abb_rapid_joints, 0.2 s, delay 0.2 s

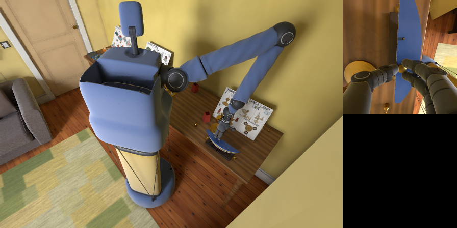R joints -31 125 -63 141 7 -20 -47, 145 -596 937, -5 2 -100, -86 51 5, 6, tips 0 -14 176, 15 13 178, -15 15 178. Torso joints 853. Base. Camera -738 -439 2082, 65 17 -74, 25 -97 0
MoveAbsJ [-30.8,125.3,-63.1,141.3,6.7,-20.3,-46.6], vmax, fine, tool0;
g_MoveTo 5.8;
Set_thumb [0.0,-14.2,176.0];
Set_index [15.2,13.3,178.2];
Set_middle [-15.2,14.9,177.9];
Set_torso [853.1];
Set_base [0.0,0.0,0.0];

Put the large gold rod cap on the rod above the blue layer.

MoveAbsJ [-31.1,124.8,-62.6,141.1,6.3,-20.7,-46.5], vmax, fine, tool0;
g_MoveTo 0.0;
Set_thumb [0.0,-5.8,172.2];
Set_index [15.2,8.3,176.2];
Set_middle [-15.2,6.6,174.5];
